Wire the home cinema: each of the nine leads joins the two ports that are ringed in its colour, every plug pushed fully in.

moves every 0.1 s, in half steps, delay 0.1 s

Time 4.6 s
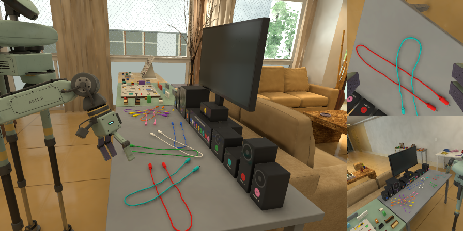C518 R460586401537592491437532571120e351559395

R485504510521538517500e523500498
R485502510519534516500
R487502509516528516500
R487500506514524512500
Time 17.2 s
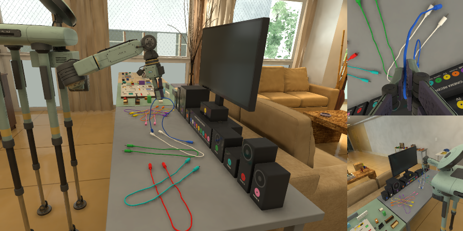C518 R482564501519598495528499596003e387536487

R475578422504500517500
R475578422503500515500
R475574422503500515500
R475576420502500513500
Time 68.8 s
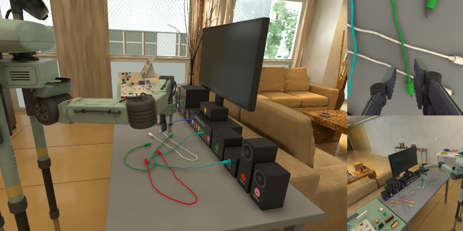C518 R495606517502600504413500549026e476555428

R515508536502484499500
R508504514
hold
hold
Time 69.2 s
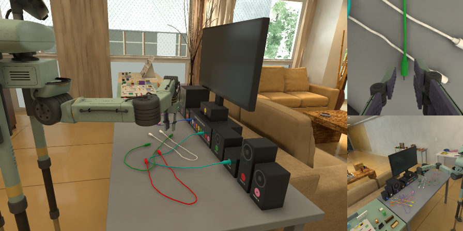C518 R498607524502600505408500540026e477556433

hold
hold
R499508498508500497500
R497518495514502492500
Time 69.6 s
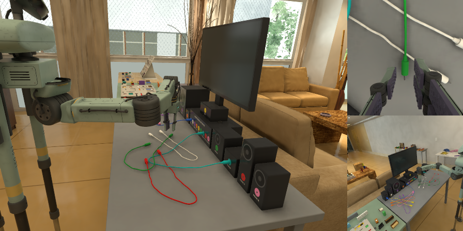C518 R498607524502600506408500540026e477556433

R497534492517502493500
R498544494515502494500e493530459
R499538498509502496500
R499526498503500498500
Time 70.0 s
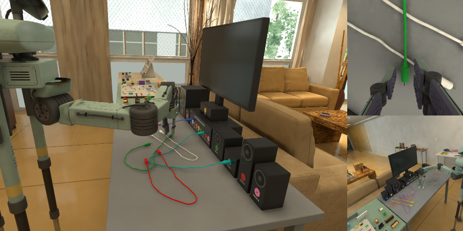C518 R497615523508598517409500541026e475563423

R498514501
hold
R500504500500500500474
hold
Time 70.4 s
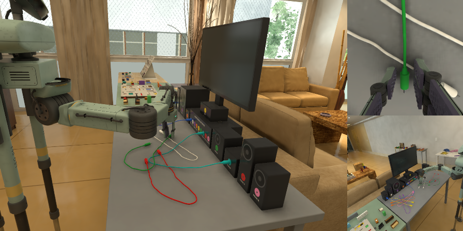C518 R497617523508598518409500541026e475564423

hold
hold
hold
hold
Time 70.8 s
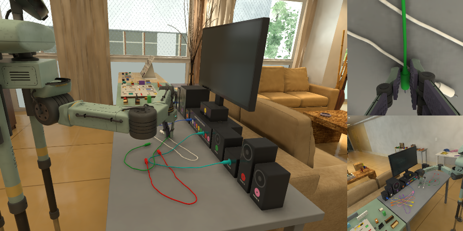C518 R497617523508598518409500541014e475564423

hold
hold
R502484499
R502460496500502500500
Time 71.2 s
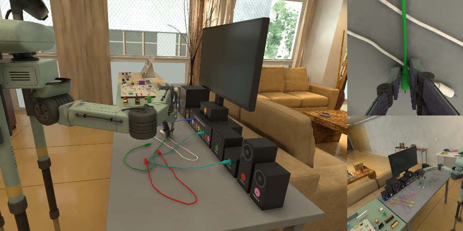C518 R497617523508598518409500541013e475563423

R510434483500508500500e497464492
R522422462500518500500e492456479
R540446428500536500500e482468449
R558476401500550500500e473488431
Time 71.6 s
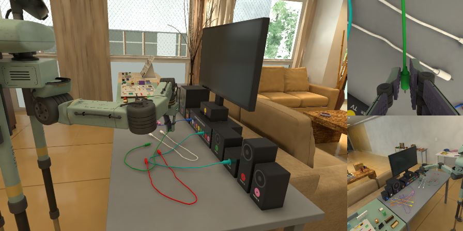C518 R501603517511598518413500550013e473556417

R565494386500556500500e468492427
R565498386500556500500e467496433
R567498383500556500500e468496440
R566500385500556500500e471494452
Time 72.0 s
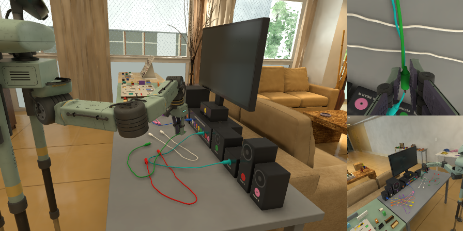C518 R514601492516598512441500581013e466555402

R566504395498554501500e478498464
R566508410499546498500e483498475
R560522446499528498500
R554530479499514498500
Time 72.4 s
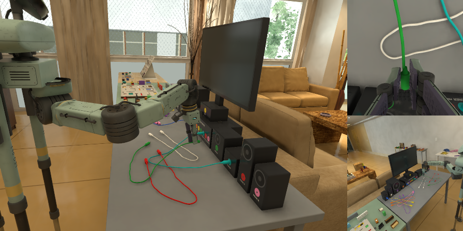C518 R528603471520598506474500597013e462556397

R548526503
R536516509
R519508506500500500500
R505502504
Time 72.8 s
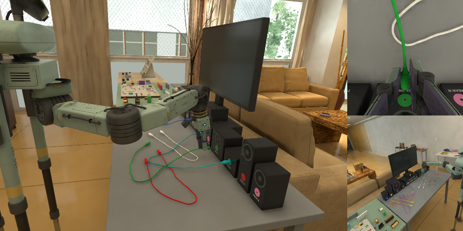C518 R538607471520598505478500598013e465558401

hold
hold
R508500501
R518500505
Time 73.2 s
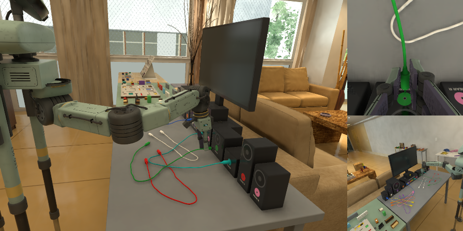C518 R538607471520598505478500598013e466558402

R519500506
R516500506
R517498503
R521498505
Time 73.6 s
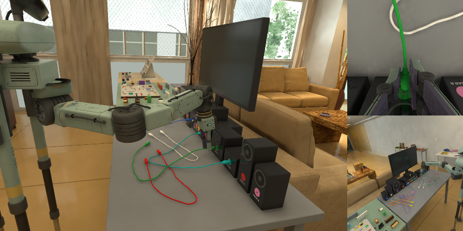C518 R542607472519598505478500598013e467558405

R525500507e512494521
R526500506e511492519
R522500504
R519502503501500494500
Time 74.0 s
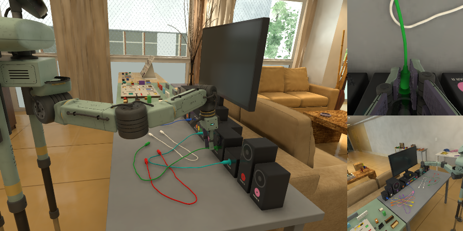C518 R544607473517598504478500597013e469557408

hold
R511500502
hold
R506500501
R502500499501500494513
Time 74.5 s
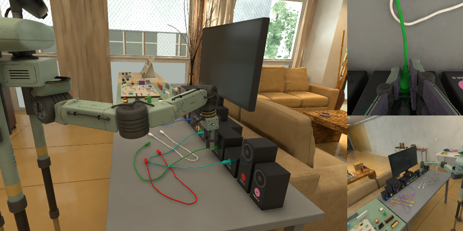C518 R545607473518598504477500597013e469557408

R500500500
hold
R500500500
hold
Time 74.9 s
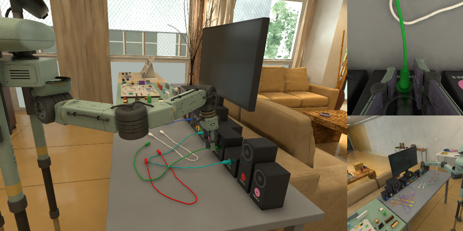C518 R545607473519598504477500597026e469557408

hold
R500498500
R494482499
R483466500501498502500
R454460508500488503500
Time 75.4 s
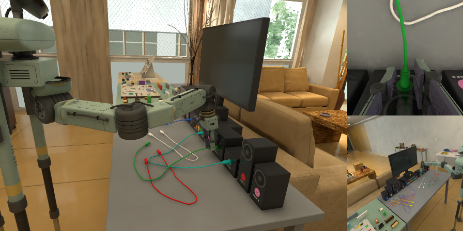C518 R545606473520598504477500597026e468557407

R422466518498476504500e483480473
R396480529497466507500e481486469
R382494537496458508500e483498473
R377502540496456508500e486504476
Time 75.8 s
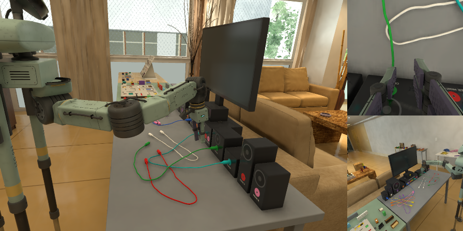C518 R530599476516598506462500593026e465553402

R375504538497456510500e491500487
R374504540497454510500
R375502538494454509500
R377506537493456507500e506498508
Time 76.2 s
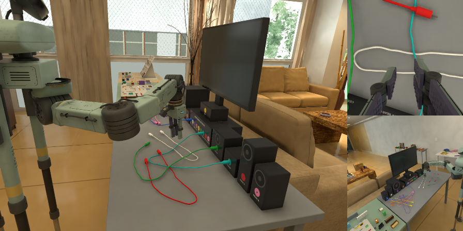C518 R500599486508599507431500572026e463554398

R384514537495460506500
R395524532496466505500
R411532526498474504500
R435532519500482503500
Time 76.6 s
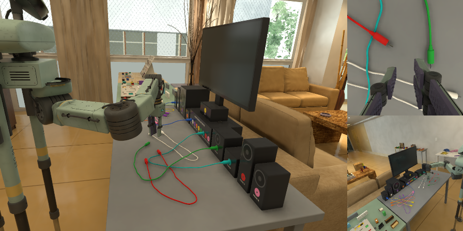C518 R476603493504600505414501551026e465556401

R458524513500488503500e506506508
R480512507
hold
hold
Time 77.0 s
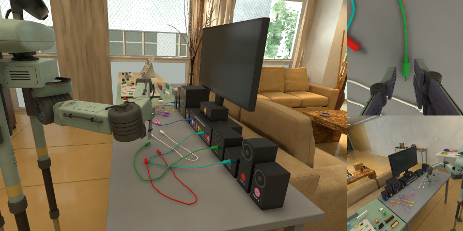C518 R468607495503600505410500544026e466556402

hold
hold
R500514500
R500528500
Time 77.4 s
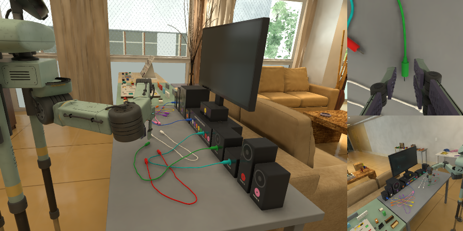C518 R468607495503600505410500544026e466557402

R500540500
R500542500
R498534501
R500524500
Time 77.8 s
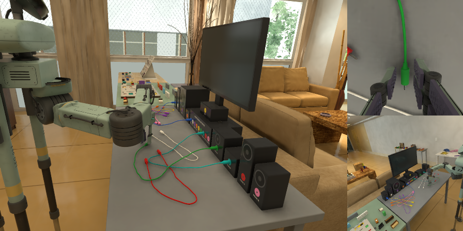C518 R468616495502600505410500544026e466562402

R499512498
hold
R500504500500500500474
hold
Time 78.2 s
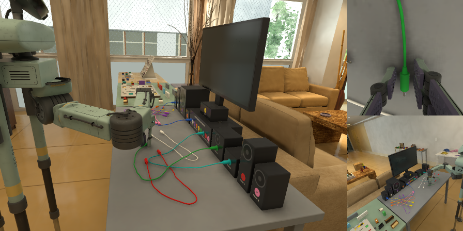C518 R468618495502600505410500544026e466562402

hold
hold
hold
hold
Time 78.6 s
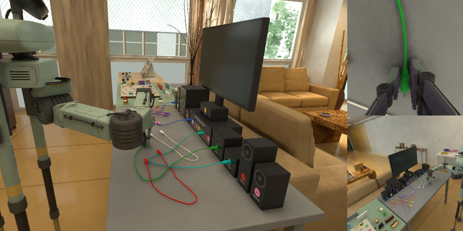C518 R468618495502600505410499544013e466563402

hold
hold
hold
hold
R502484499
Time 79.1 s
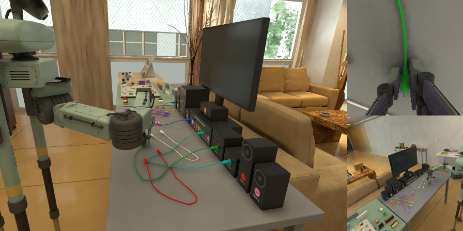C518 R468618495502600505410500544013e466563402

R504464499
R513438505500506500500e504464509
R530424515500516500500e509452520
R563442534500534500500e519458541
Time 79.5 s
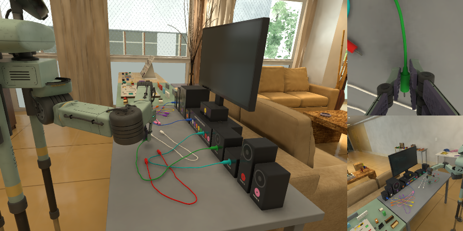C518 R470608496503600505412500547013e466559402

R593474549500548500500e527474559
R608492556500556500500e529484570
R613496557500558497500e528490575
R613498557500558497500e525490578
